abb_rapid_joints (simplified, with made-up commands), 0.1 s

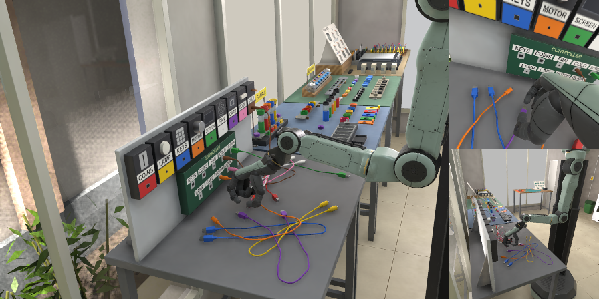R joints 50 -2 101 11 -60 14, 461 -342 897, 29 17 -94, 50 -86 0, 12, tips 23 34 129, 24 78 131, 8 53 89, -13 48 80. Torso joints 781. Base. Camera 831 767 1550, -26 -89 -36, -95 31 -8
MoveAbsJ [50.0,-1.5,101.1,10.6,-59.7,14.3], v10, fine, tool0;
g_MoveTo 12.3;
Set_thumb [22.5,34.0,128.7];
Set_index [23.6,78.4,130.9];
Set_middle [8.3,52.5,89.1];
Set_ring [-13.5,48.3,79.7];
Set_torso [781.1];
Set_base [0.0,0.0,0.0];

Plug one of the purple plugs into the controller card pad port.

MoveAbsJ [45.7,-3.6,102.7,-0.6,-57.7,32.9], v500, fine, tool0;
g_MoveTo 13.0;
Set_thumb [22.6,33.2,128.7];
Set_index [23.5,78.9,131.0];
Set_middle [8.3,52.7,89.0];
Set_ring [-13.5,48.5,79.5];
